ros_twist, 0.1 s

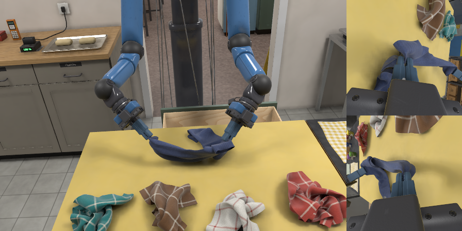R 616 -160 909, 45 65 -62, 18 -74 -64, 3. L 629 114 885, 51 -58 -63, -5 -75 66, 4. Base. Camera 1493 -18 1547, -84 -4 -54, -1 100 -7

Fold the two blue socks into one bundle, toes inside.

right_twist: {linear: {x: 0.072, y: 0.036, z: -0.074}, angular: {x: -0.05, y: 0.00, z: 0.00}}
right_gripper: {position: 0.000}
left_twist: {linear: {x: 0.104, y: 0.038, z: -0.088}, angular: {x: 0.06, y: 0.04, z: 0.10}}
left_gripper: {position: 0.006}
cmd_vel: {linear: {x: 0.000, y: 0.000}, angular: {z: 0.00}}
